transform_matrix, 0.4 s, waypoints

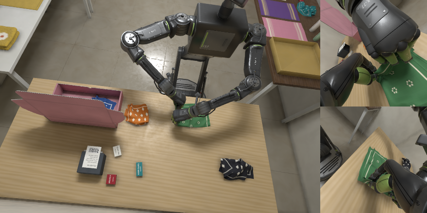R 391 -170 71, 9 0 -100, 0 100 0, 0, tips 16 34 125, 22 49 125, 6 49 126, -12 47 122, -28 49 109. L 500 -169 68, 10 0 -100, 1 100 0, 0, tips 15 -38 125, 20 -52 126, 3 -50 126, -12 -47 121, -28 -49 109. Base. Camera 905 -343 1082, -43 6 -90, -8 99 10
right matrix: -0.996 0.005 0.094 0.391 0.004 1.000 -0.005 -0.170 -0.094 -0.004 -0.996 0.071; gripper: 0.000; thumb: 0.016 0.034 0.125; index: 0.022 0.049 0.125; middle: 0.006 0.049 0.126; ring: -0.012 0.047 0.122; little: -0.028 0.049 0.109
left matrix: -0.995 0.011 0.098 0.500 0.011 1.000 -0.005 -0.169 -0.098 -0.004 -0.995 0.068; gripper: 0.000; thumb: 0.015 -0.038 0.125; index: 0.020 -0.052 0.126; middle: 0.003 -0.050 0.126; ring: -0.012 -0.047 0.121; little: -0.028 -0.049 0.109
base: 0.000 0.000 0.000

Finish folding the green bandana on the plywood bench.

right matrix: -0.997 -0.058 0.055 0.385 -0.058 0.998 0.002 -0.101 -0.055 -0.002 -0.998 0.091; thumb: 0.019 0.065 0.112; index: 0.019 0.032 0.117; middle: 0.005 0.040 0.121; ring: -0.012 0.048 0.122
left matrix: -0.998 -0.048 0.046 0.493 -0.048 0.999 -0.007 -0.095 -0.045 -0.009 -0.999 0.088; thumb: 0.018 -0.069 0.110; index: 0.019 -0.033 0.117; middle: 0.005 -0.040 0.121
